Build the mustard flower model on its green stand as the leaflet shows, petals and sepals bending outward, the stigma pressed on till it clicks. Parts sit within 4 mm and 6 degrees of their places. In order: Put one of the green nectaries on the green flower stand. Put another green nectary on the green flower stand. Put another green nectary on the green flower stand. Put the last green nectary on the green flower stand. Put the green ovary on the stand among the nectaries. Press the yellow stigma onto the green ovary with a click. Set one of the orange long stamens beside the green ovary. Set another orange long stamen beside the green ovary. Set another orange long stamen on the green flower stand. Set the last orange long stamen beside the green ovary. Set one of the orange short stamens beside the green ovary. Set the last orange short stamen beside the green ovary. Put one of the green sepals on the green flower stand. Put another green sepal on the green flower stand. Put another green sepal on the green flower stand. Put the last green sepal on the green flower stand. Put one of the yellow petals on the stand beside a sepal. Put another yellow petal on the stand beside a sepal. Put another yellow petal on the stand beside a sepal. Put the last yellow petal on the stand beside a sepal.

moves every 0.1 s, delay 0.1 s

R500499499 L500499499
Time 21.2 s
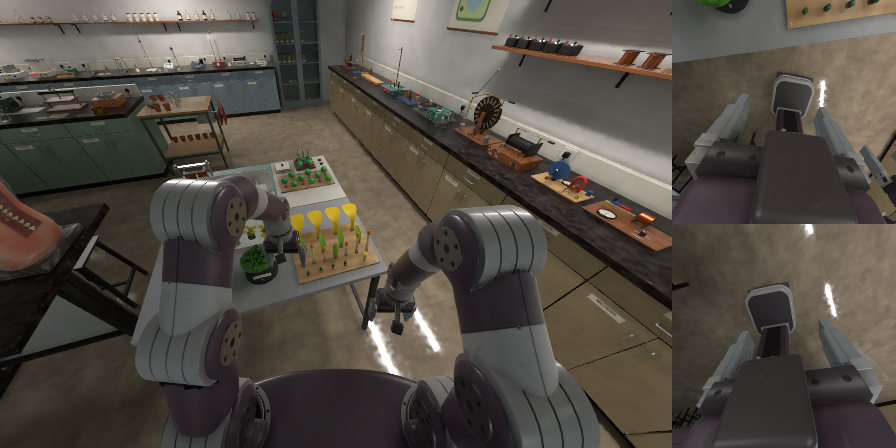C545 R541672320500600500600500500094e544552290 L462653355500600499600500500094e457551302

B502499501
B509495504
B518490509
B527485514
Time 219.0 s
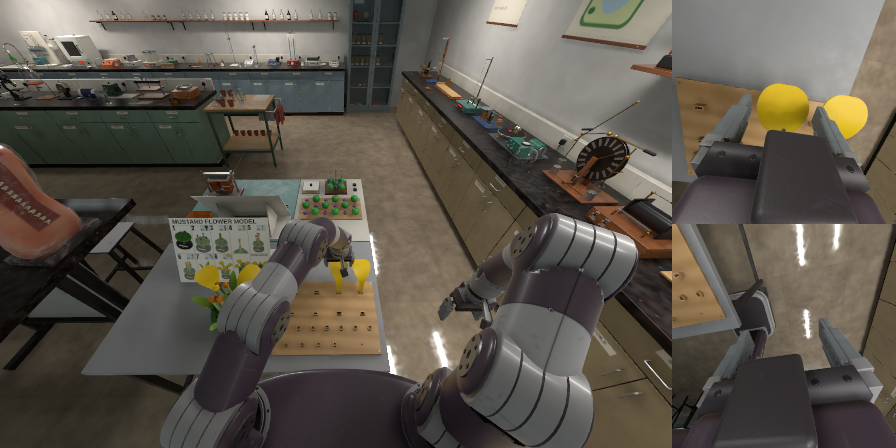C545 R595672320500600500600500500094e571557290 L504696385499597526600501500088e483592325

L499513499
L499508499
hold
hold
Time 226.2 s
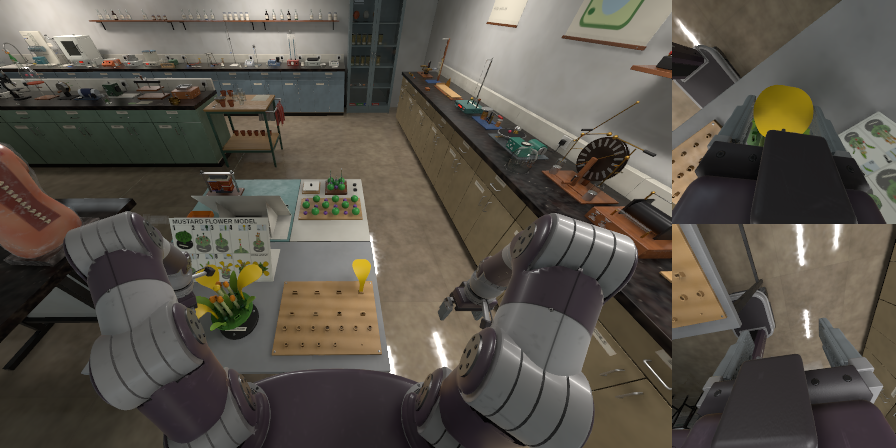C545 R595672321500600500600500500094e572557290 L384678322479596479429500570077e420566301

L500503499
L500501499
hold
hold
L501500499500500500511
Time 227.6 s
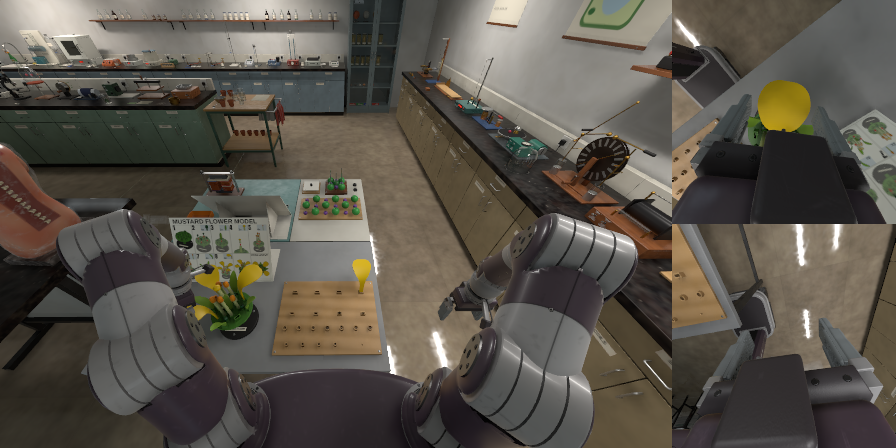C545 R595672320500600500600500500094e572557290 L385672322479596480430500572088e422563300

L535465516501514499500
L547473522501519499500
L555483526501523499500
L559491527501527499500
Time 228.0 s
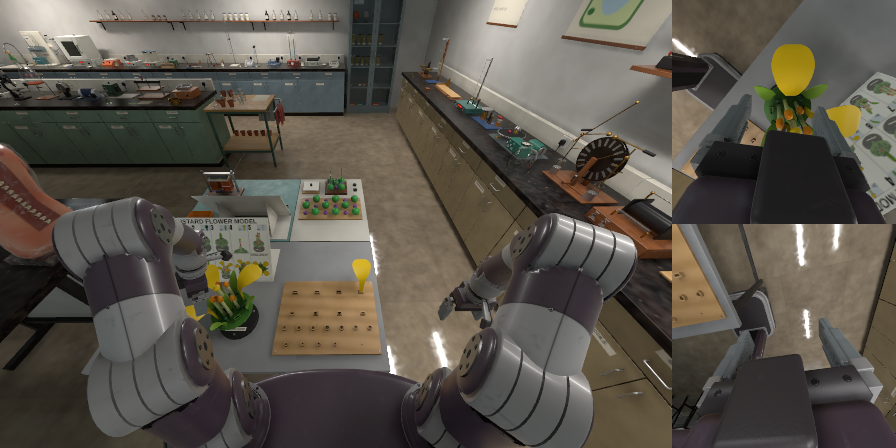C545 R595672321500600500600500500094e572557290 L401659330475596487448498586088e434554295

L560497527501530498500
L561501527501531497500
L561505528501533497500
L561507527501535497500
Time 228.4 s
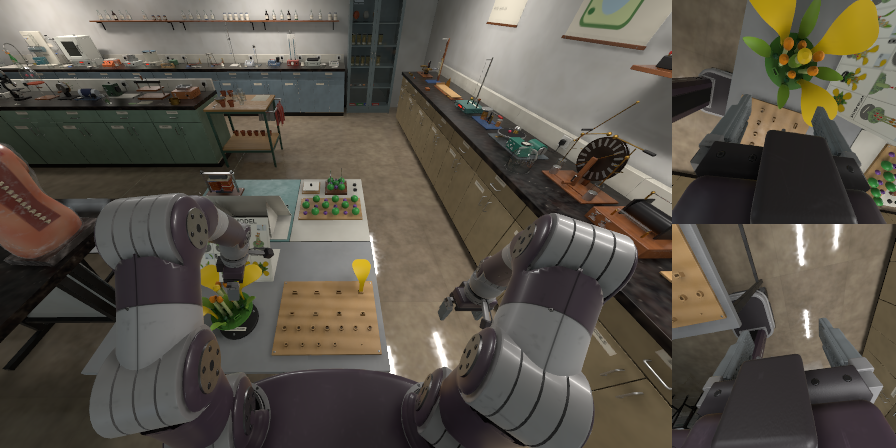C545 R595672321500600500600500500094e572557290 L427658342473596499490498599088e447551295

L561509527500536498500
L561511527500536498500
L562512527500536498500
L562513527500536498500
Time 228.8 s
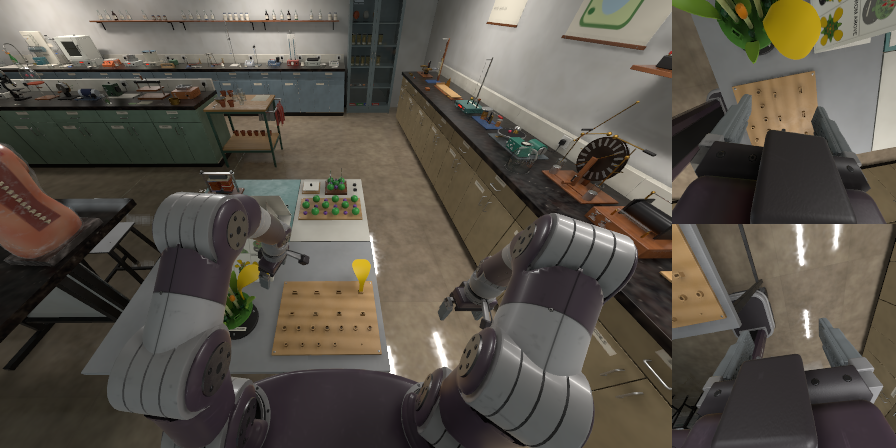C545 R595672321500600500600500500094e571557290 L453662353478597512541499591088e458554300

L561515526500536499500
L560516526500535499500
L560517525500534500500
L560518525501532500500
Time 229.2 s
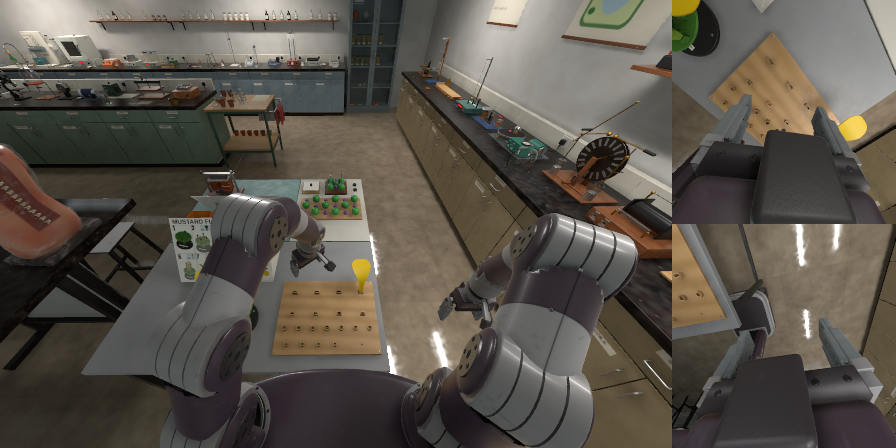C545 R595672320500600500600500500094e571557290 L479669365486597520581500559088e469561307

L560520525501530500500
L559521525501528500500
L558522524501525500500
L557524524502522500500
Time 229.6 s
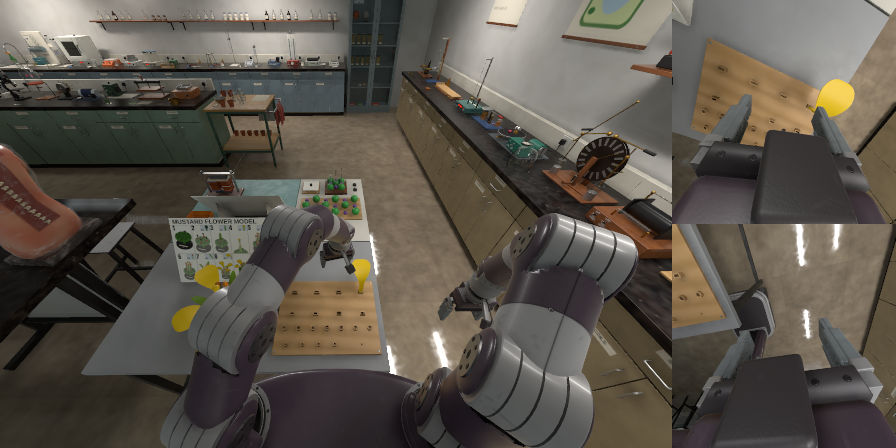C545 R595672320500600500600500500094e571557290 L504678375494597524598502520088e482573315

L553526522502515499500
L546527519501509498500
L531526512
L517524506
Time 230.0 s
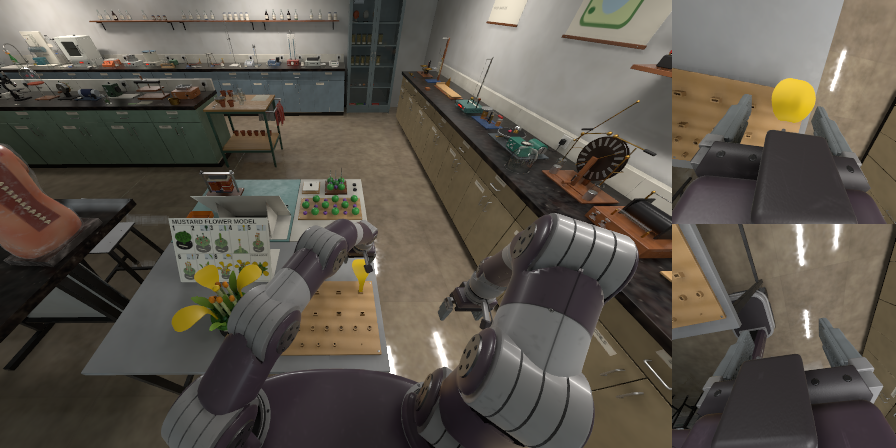C545 R594672320500600500600500500094e571557290 L525689384498597525600502501088e493592320

L507518503
L502512500
L500505499
L499501499
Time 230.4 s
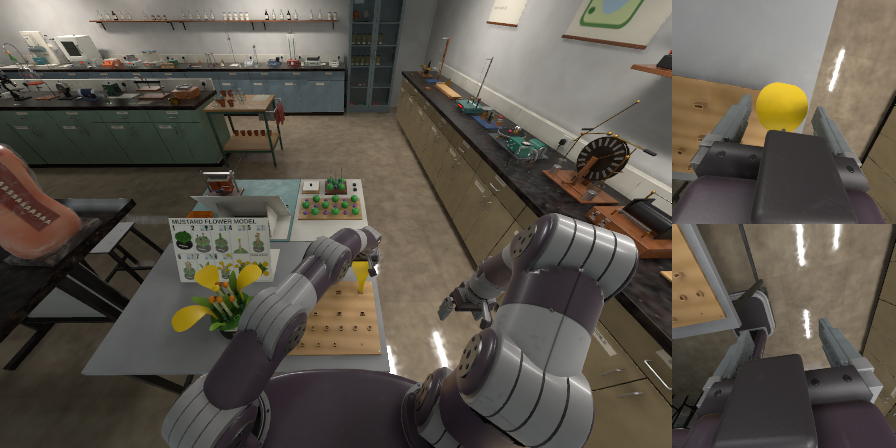C545 R594672320500600500600500500094e571557290 L528696385499597525600501500088e496602322

hold
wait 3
L498499499
hold
hold
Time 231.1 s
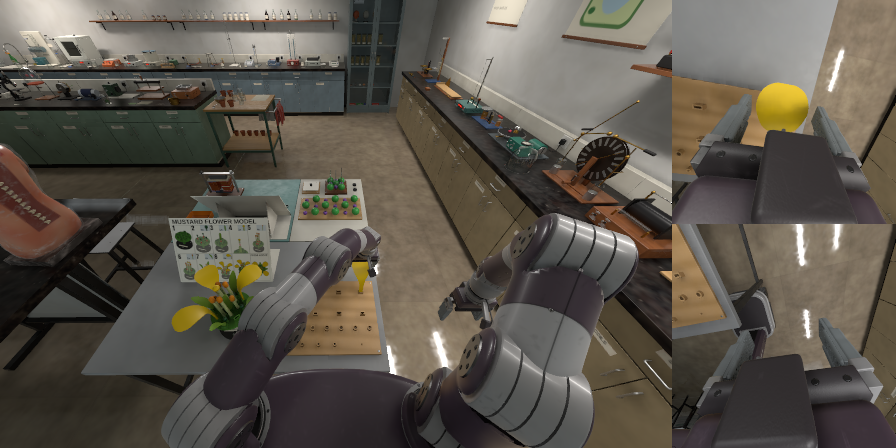C545 R595672320500600500600500500094e571557290 L528696385499597526600501500088e495602322

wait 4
L499507499
L498514499501501500500
L498513499
L499507499
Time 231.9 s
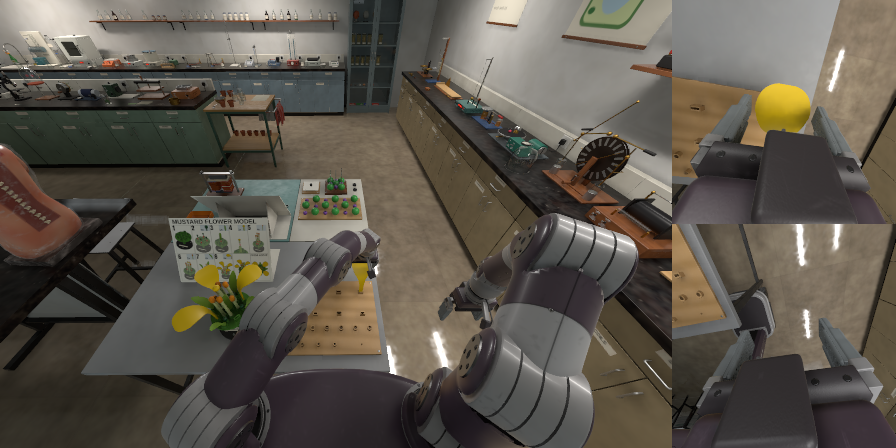C545 R595672320500600500600500500094e571557290 L528700385499597526600501499088e496606322

hold
L499500498
hold
L499499499500500499460
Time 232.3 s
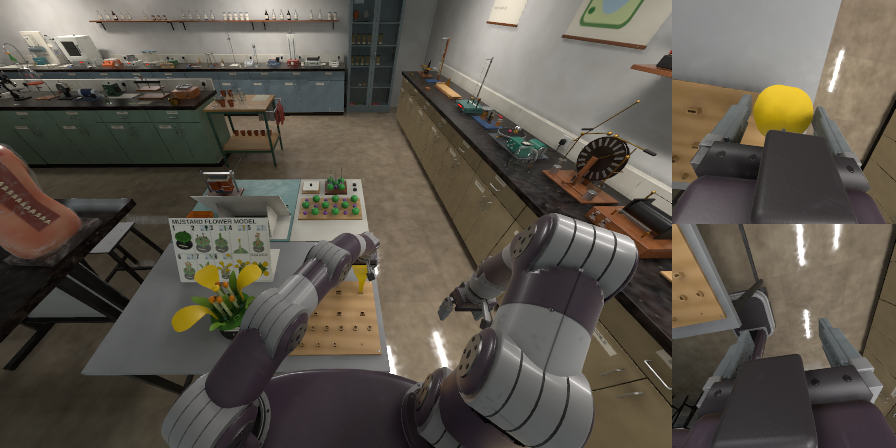C545 R595672320500600500600500500094e571557290 L528701385500596526600501499088e496606322

L499499499500500499460
L499499499500500500460
L499499499500500500490
L499499499500500500490
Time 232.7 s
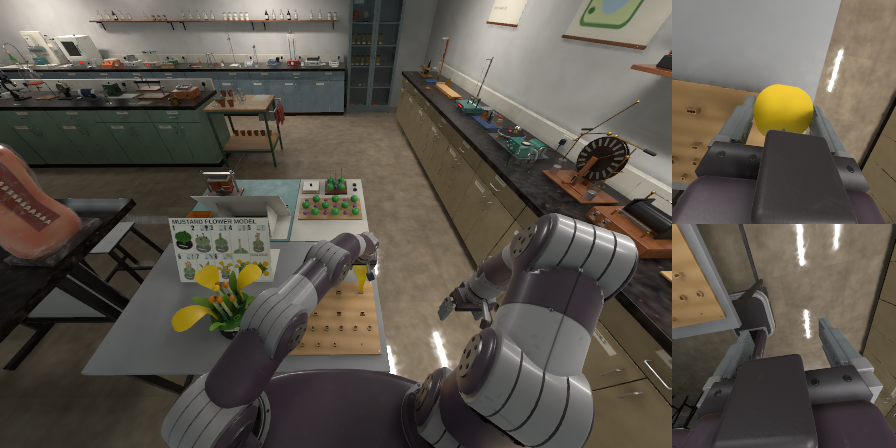C545 R595672320500600500600500500094e571557290 L528701385500597526600500499077e496606322

L499499499500500500490
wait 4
L499497499
L499494499
L499489499
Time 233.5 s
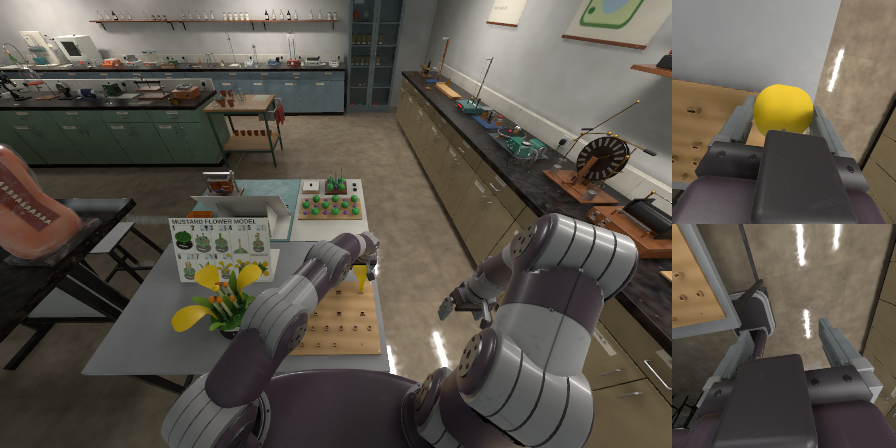C545 R594672320500600500600500500094e571557290 L528701385500597526600500499077e496606322

L499486499
L499481498
L497475497
L490471491500503500500
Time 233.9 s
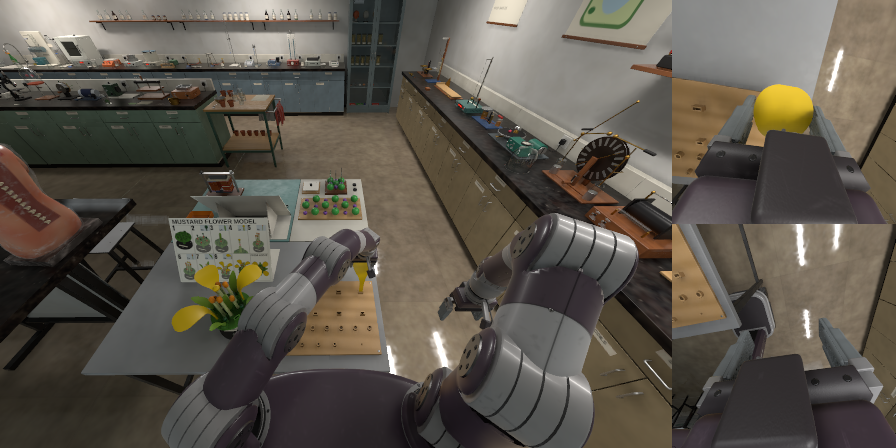C545 R595672320500600500600500500094e571557290 L528696385500596526600500499077e495602322

L480471483500509500500
L467472472500518500500
L457474464500527500500
L454478461499532501500
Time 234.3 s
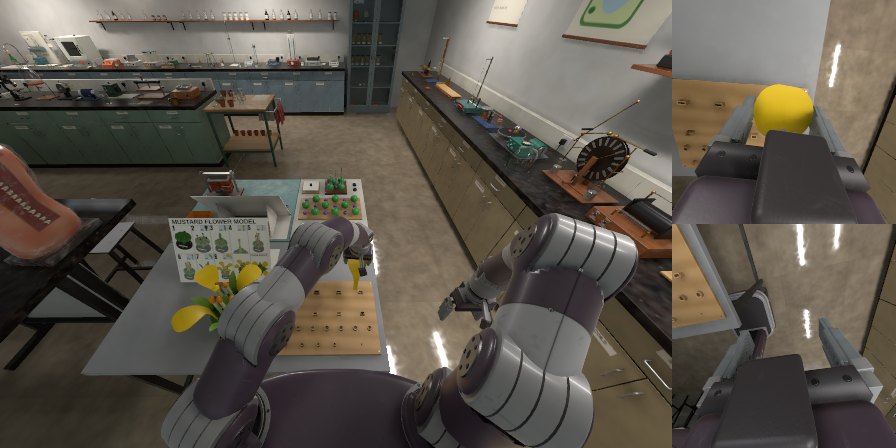C545 R594672320500600500600500500094e571557290 L520684379504596527599500485077e489584317

L454482462499535501500
L456486465500536501500
L458488468500536501500
L458490467499537500500
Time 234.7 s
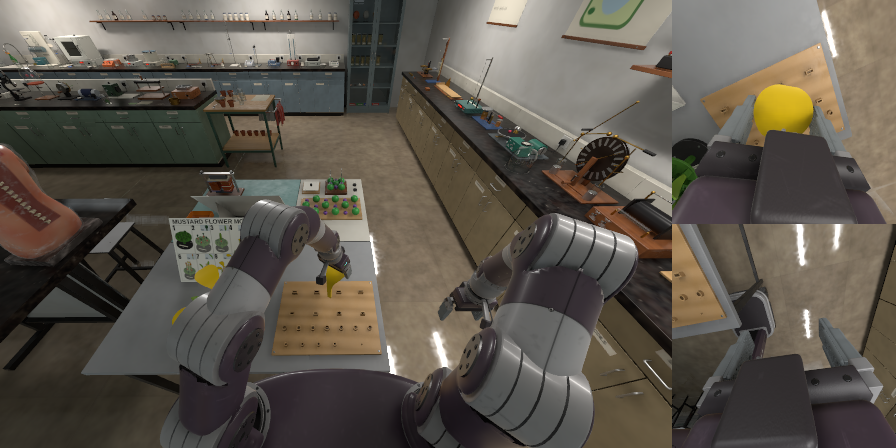C545 R595672320500600500600500500094e571557290 L502676363517596522579500439077e475566310

L452490464499542500500
L447490461500546500500
L444492460500548500500
L443494461499547500500
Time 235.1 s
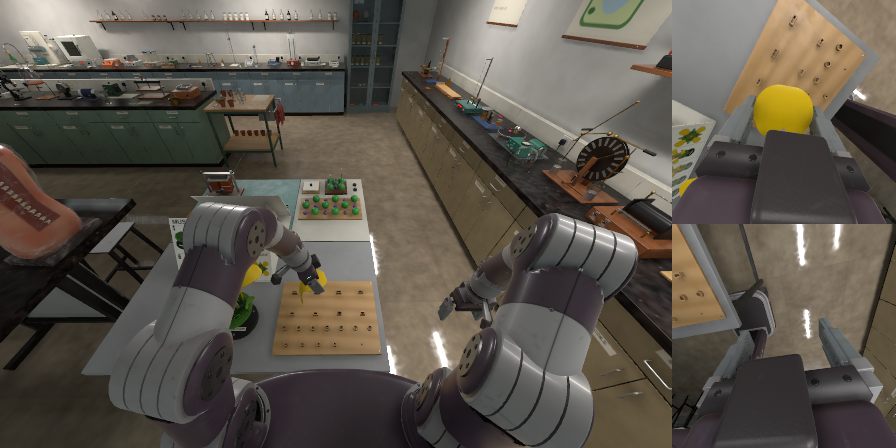C545 R595672320500600500600500500094e571557290 L482672349527596509530500405077e459561302

L442495463499545501500
L440496465499542501500
L439497467499539501500
L438499470499534501500
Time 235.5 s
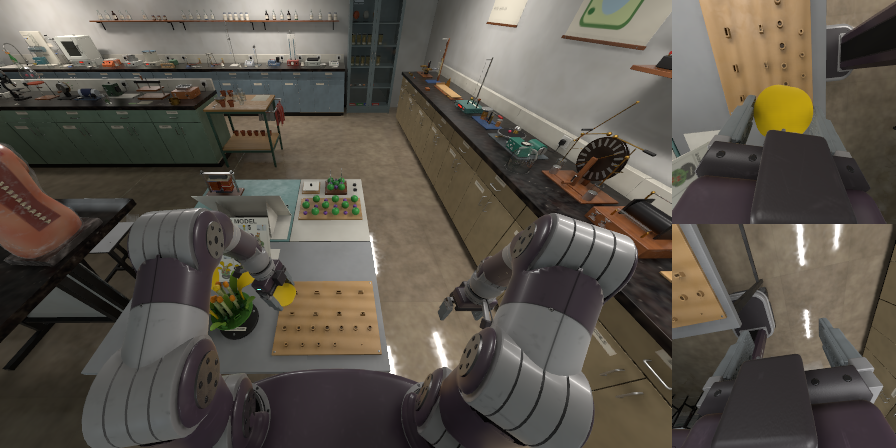C545 R595672321500600500600500500094e572557290 L457669334528595491465501406077e447559297

L437501474499527501500
L442503480499519501500
L455505487499510502500
L470508492
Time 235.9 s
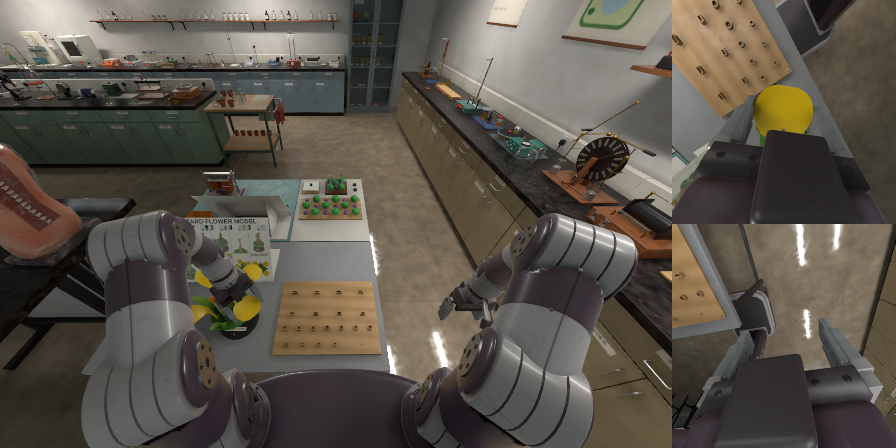C545 R595672321500600500600500500094e572557290 L432669324523595480431502427077e436560296

L485509496
L495508499
hold
L500501499
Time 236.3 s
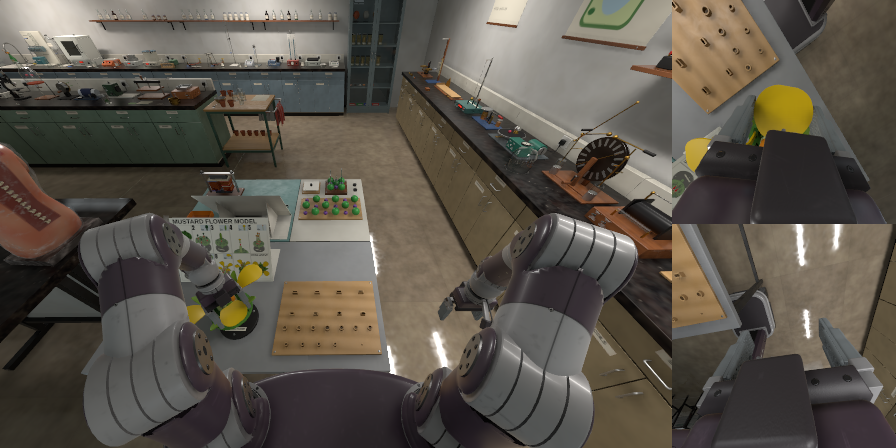C545 R595672321500600500600500500094e572557290 L424673322521595479429500429077e432563297

hold
hold
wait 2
L501499499
hold
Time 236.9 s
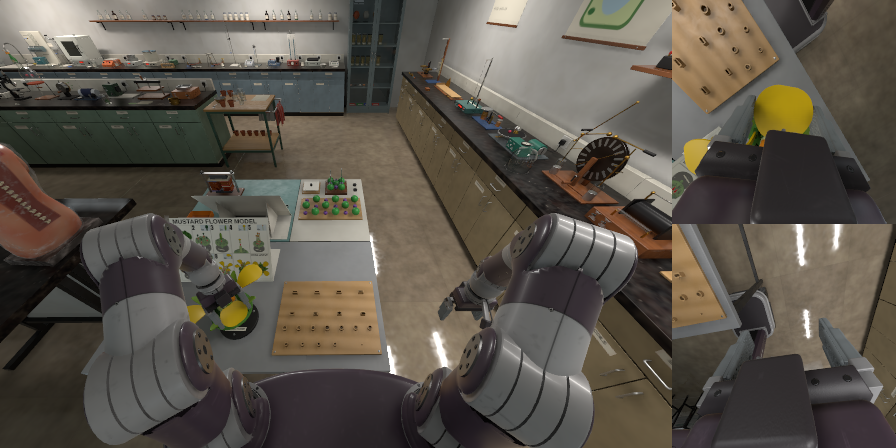C545 R595672321500600500600500500094e572557290 L424674322521595479429500429077e431563297

hold
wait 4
L500500499500500499500
L501501499
L501502499500500499500
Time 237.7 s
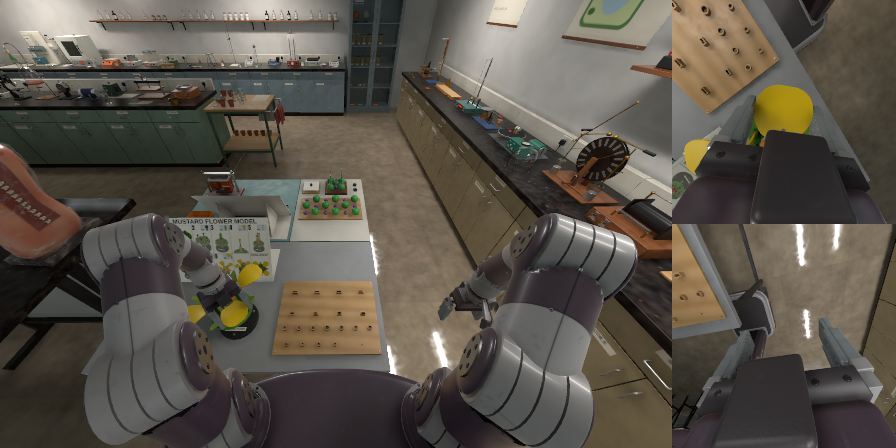C545 R595672321500600500600500500094e572557290 L424674322521595479429500430077e431563297

L500503499
L500503499
L500504498
L501504499
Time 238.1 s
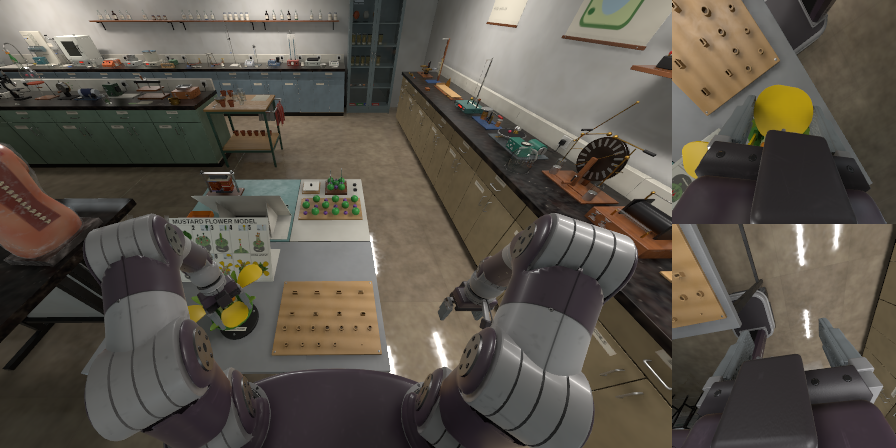C545 R595672321500600500600500500094e572557290 L424675322522595478429500429077e431564298

L500504499500500499500
L500504499
L500504499
L501504499
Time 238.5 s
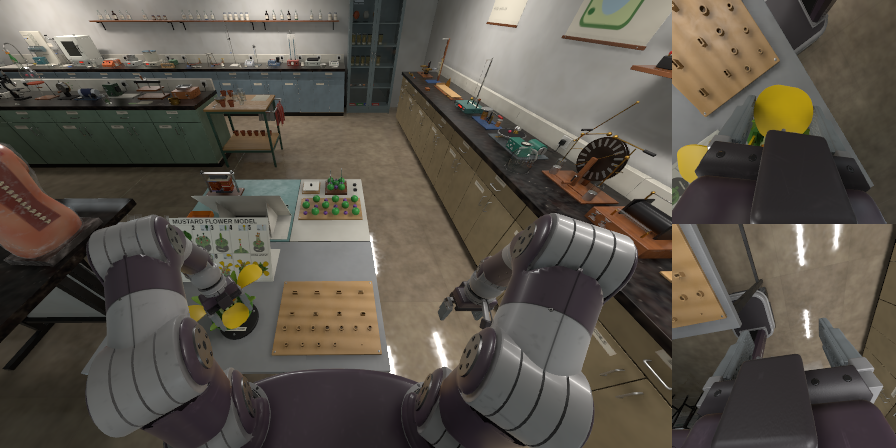C545 R595672321500600500600500500094e572557290 L424677322522595478429501429077e430565299

L501504499
L500503499
hold
hold
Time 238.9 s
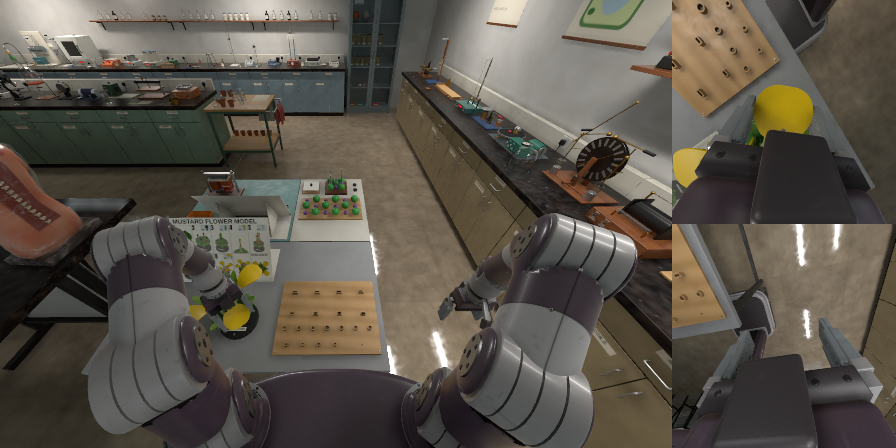C545 R595672321500600500600500500094e572557290 L424679322522595478429501429077e430567300

L500500500
hold
L499500499
hold
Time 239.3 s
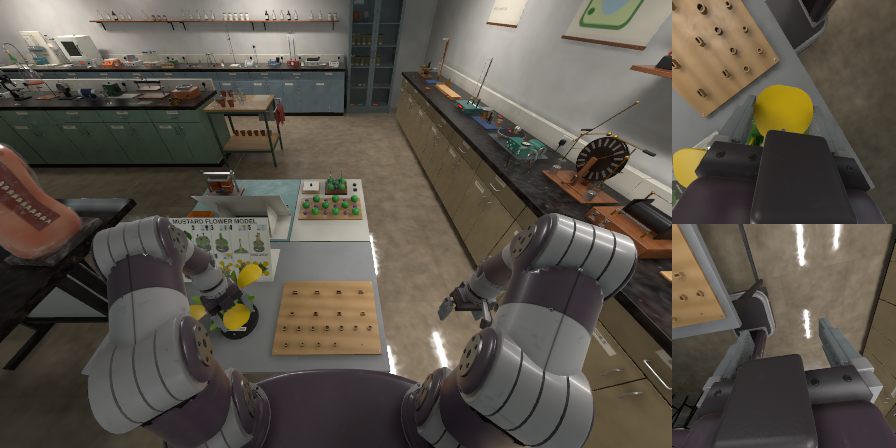C545 R595672321500600500600500500094e572557290 L424679322522595478429500429077e430567300

hold
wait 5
L500499499500500500511
hold
hold
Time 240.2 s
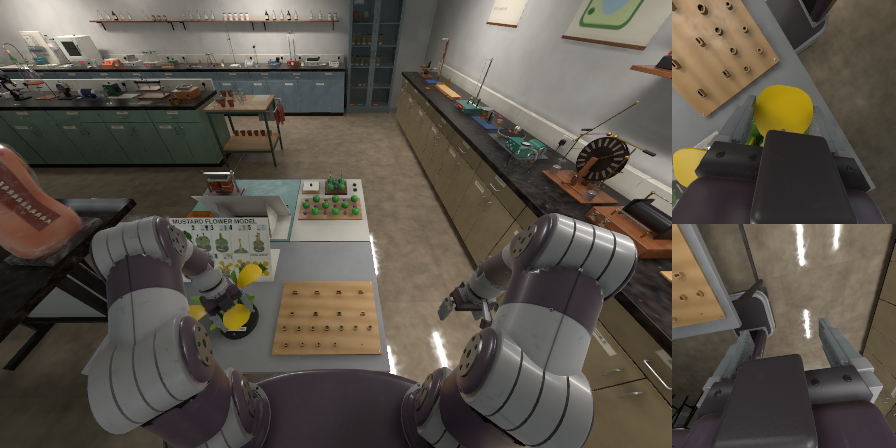C545 R595672321500600500600500500094e572557290 L424679322523595478429501429087e430567300

hold
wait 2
L500490499500499501500
L500480500499495502500
L499476500495483506500
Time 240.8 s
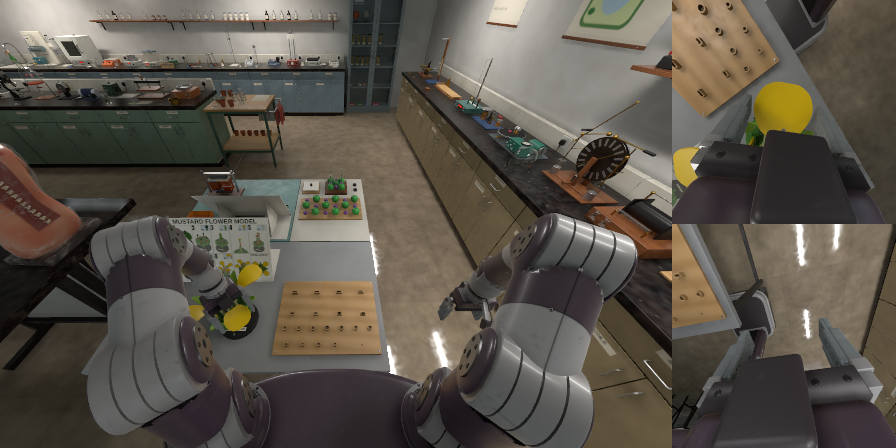C545 R595672321500600500600500500094e572557290 L424677322522595478429500429088e430565299

L498477499491470511500
Re500500499 L496480499490464514500e506486498
Re500500498 L496483499491462514500e504487499
L495485501496461514500
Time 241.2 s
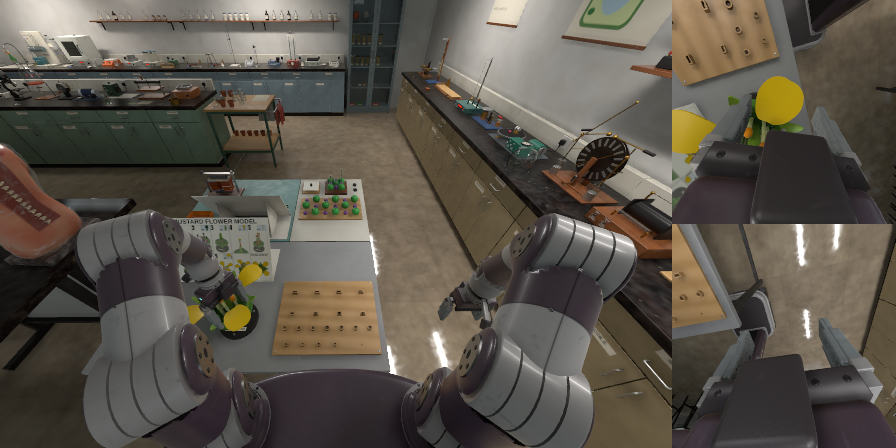C545 R595672321500600500600500500094e572558290 L423668322517596476462484409088e433560296

L494487502500461514504
L493486503504461514500
L493486503507460512500
L493486504508460510500
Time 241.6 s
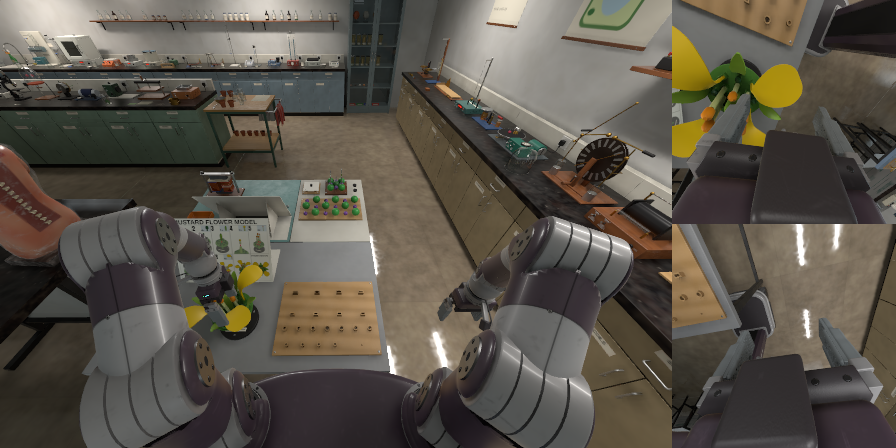C545 R595673320500600500600500500094e572558290 L421663323509598483522481404092e436555291

L493487504508460508500
L493487504507460506500
L493486503505459504500
L493485502502459502500
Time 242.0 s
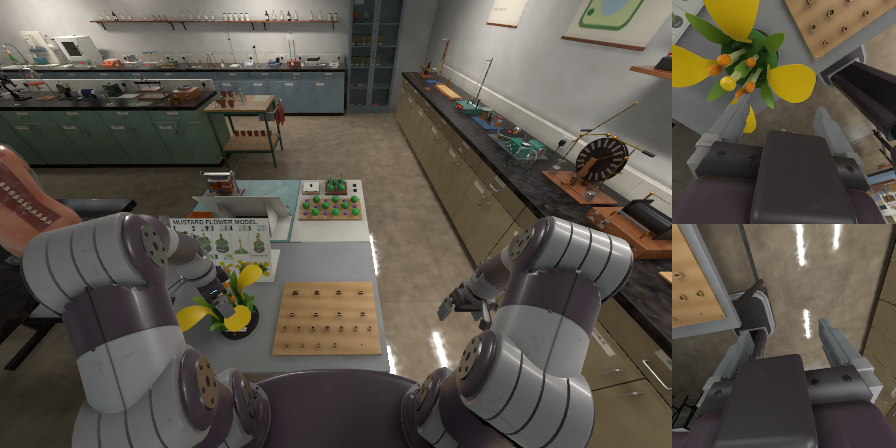C545 R595673321500600500600500500094e572558290 L418657326502600498575497433092e439550283

L493483502500461500500
L494481501500465499500
L496480500500471500500
L498483500500484500500
